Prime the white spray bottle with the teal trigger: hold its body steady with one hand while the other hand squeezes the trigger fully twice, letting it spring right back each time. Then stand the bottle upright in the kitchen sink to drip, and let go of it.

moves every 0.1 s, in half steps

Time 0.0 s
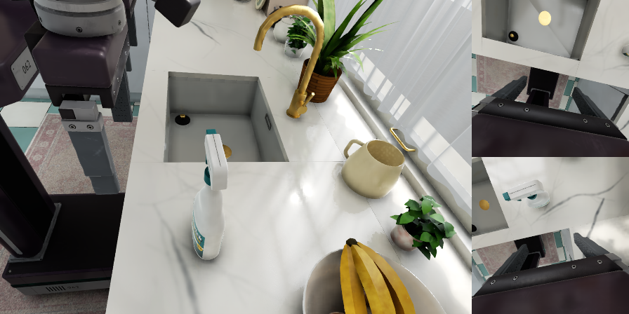C546 R473568310500600500514500401110e418487340 L450587404500600500515500401110e403486432

R498498501 L498500501
R498500501 L498498501
R498504501
R497508503e500510500 Le495508503
R497512503e500516502 Le493514504
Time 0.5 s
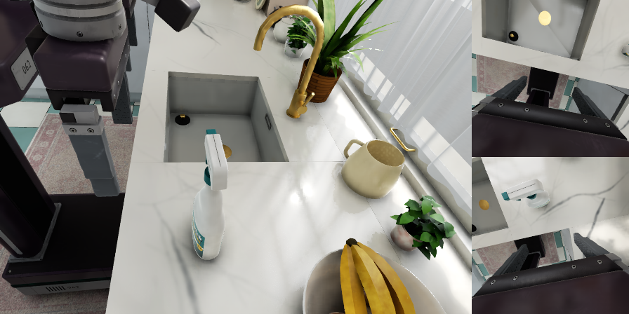C546 R473569310500600500514500401110e418488340 L450587404500600500515500401110e402487432

R499516504e500522502 Le490516506
R500520502e500524500 Le490518506
R498526501e500528500 Le490522506
R498530501e500532500 L500498502e490526506
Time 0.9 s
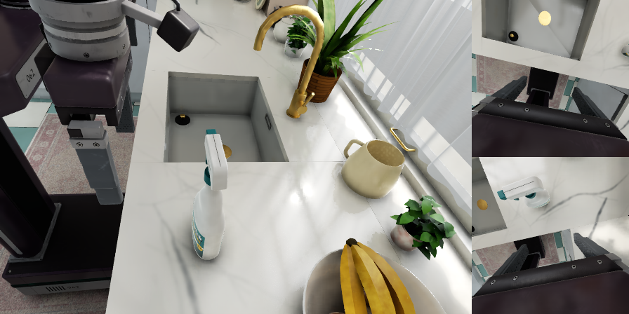C546 R473574310500600500514500401110e418493340 L450587404500600500515500401110e400491433

R498534501e500536500 Le488530507
R497538503e500538500 Le488532507
R497538503e500540500 Le488534507
R497540503e500542500 Le490536506
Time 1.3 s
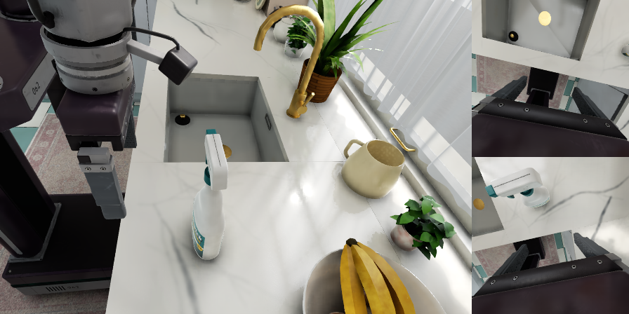C546 R473581310500600500514500401110e418501340 L450587404500600500515500401110e398497435

R498542501e500544500 Le490538506
R498544501e500544500 Le491540504
R500544502e500544500 Le493540504
R500544502e500544500 Le493540504
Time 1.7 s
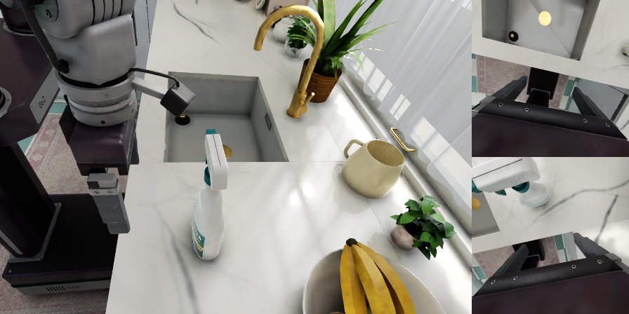C546 R473591310500600500514500401110e418510340 L450587404500600500514500401110e396505436

R498544501e500542500 Le495540503
R498544501e500542500 Le495540503
R497542503e500542500 Le498540501
R497538503e500542502 Le498542501
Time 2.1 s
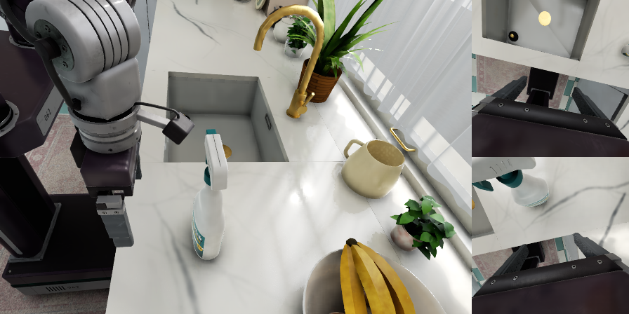C546 R473601310500600500514500401110e418519340 L450587404500600500514500401110e395514437

R500536502e498542501 Le500542500
R500532502e500542500 Le500542500
R498530501e498538501 L497502503e500538500
R498526501e498530501 Le502532499
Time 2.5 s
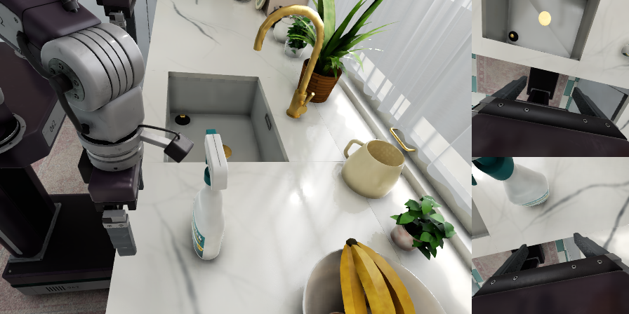C546 R473608310500600500514500401110e418528340 L450587404500600500514500401110e395522437

R498522501e500524500 Le502526499
R499518504e500518500 Le502520499
R499512504e500514500
R498508501e500508500
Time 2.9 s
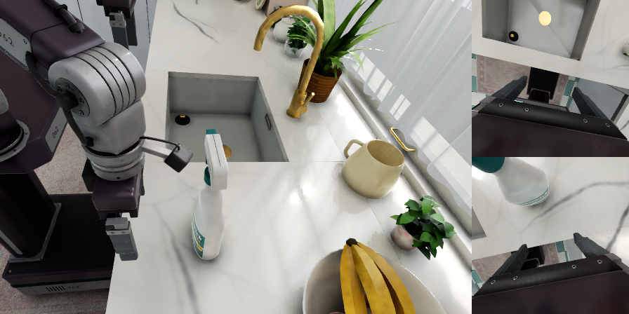C546 R473612310500600500514500401110e418532340 L450587404500600500514500401110e395527436

hold
hold
hold
R510502502505494487500 L525500484500504485466
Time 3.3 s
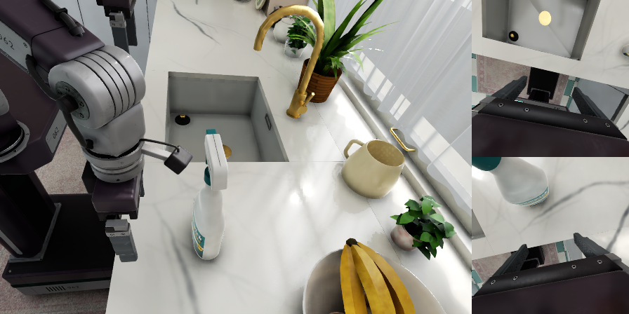C546 R473613310500600501514500401110e418532340 L450587404501600500514500401110e395527436

R520506503511486472500 L550498467499508471500
R524506502513484466500 L562498458499510465500
R524504504513484464500 L563496456499510463500
R524504504515484465500 L565494457499510463500
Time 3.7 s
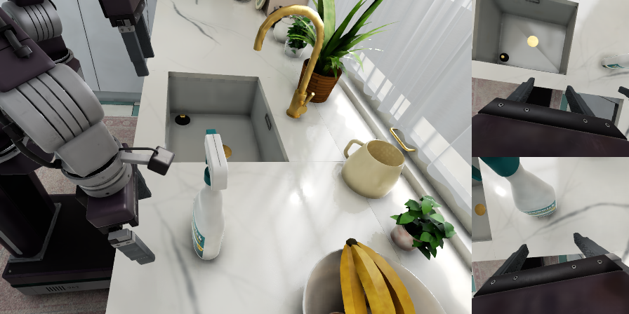C546 R478615311523597512526505404110e413530338 L463587395524597499507498400076e395528433

R524504504515484467500 L564494459499510463500
R524504504513484466500 L565494457497510462500
R524504504513484466500 L565494457498510460500
R524502504515484465500 L563492456498510460500
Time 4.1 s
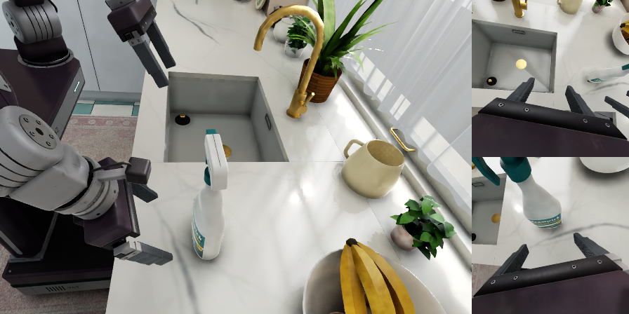C546 R484616311543587525539507408110e411531334 L477586386548587497499496400076e395529430

R523502506515484465500 L563490456499510463500
R521502505513484464500 L563490456499510463500
R522502503513484466500 L563490456497510462500
R522502503513484466500 L560490458498510460500
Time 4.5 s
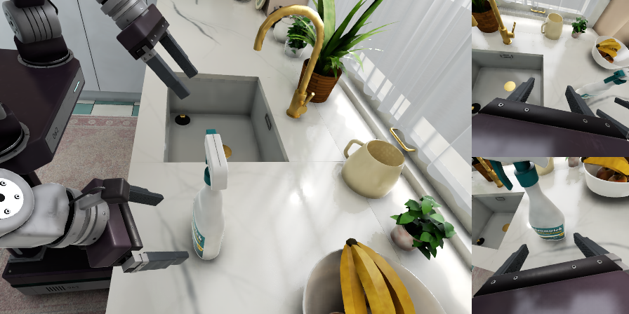C546 R489616312559571539551505414110e412534327 L490584377569572493492497400076e397530427

R521500505515484465500 L560490458498510460500
R520500503515484465500 L557488455499510463500
R518500502512486468500 L552488458498510467500
R510500502507492479500 L532492473498508477500
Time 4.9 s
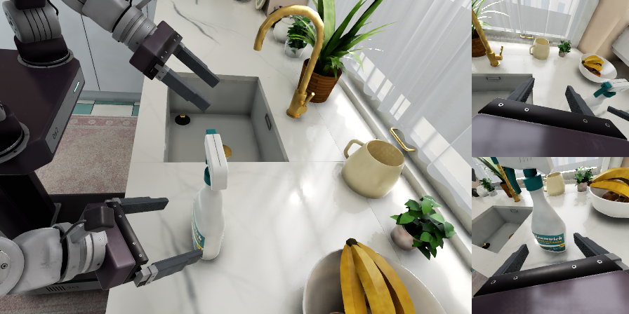C546 R493617312568552552561500421110e415542318 L502583368583554488485500401076e400534422

hold
L500496502
R497498503500500500500
L500498502500500500500
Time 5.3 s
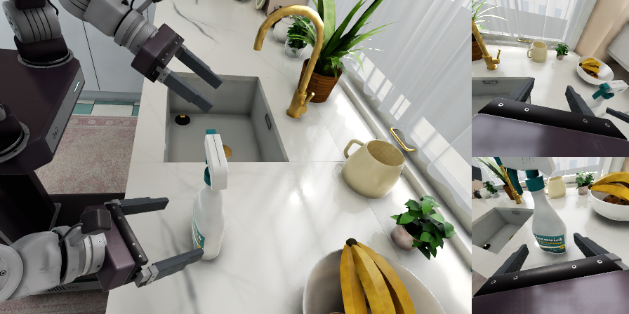C546 R493617312569550553561500421110e416543316 L502582368584552486484500401076e401534422

hold
hold
hold
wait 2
R497498505 L497498503
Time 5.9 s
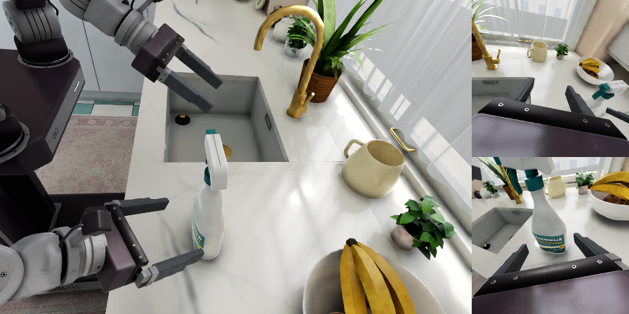C546 R493617312569550553561500421110e416543316 L503582368584552486484500401076e401534422

L495498505
hold
hold
hold
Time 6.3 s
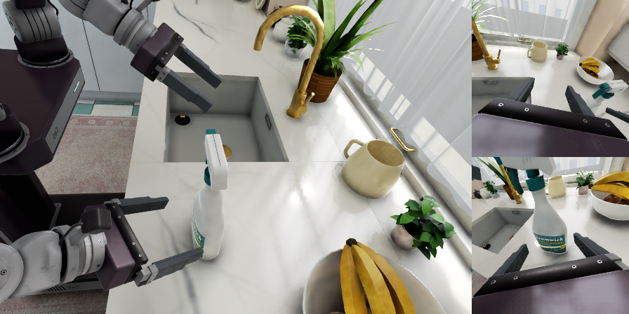C546 R493617313569550553561500421110e416543317 L502582368584552486484500401076e400534422

R526516521500498500500 L500500502
R551534542
R565544552500498500500
R561542551
